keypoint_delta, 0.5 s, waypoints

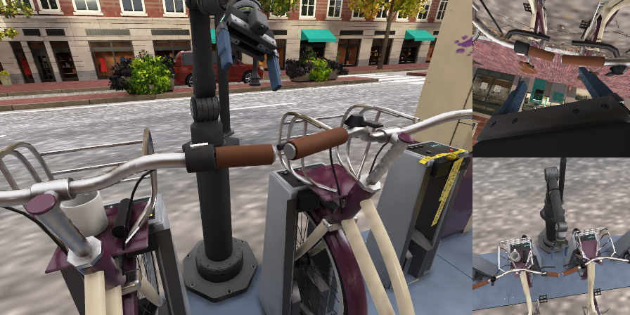R 31 27 440, 8 69 -72, 81 38 45, 105. Camera 431, -1 40 91, 100 3 0

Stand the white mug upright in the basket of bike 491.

R404503445489586580514403411
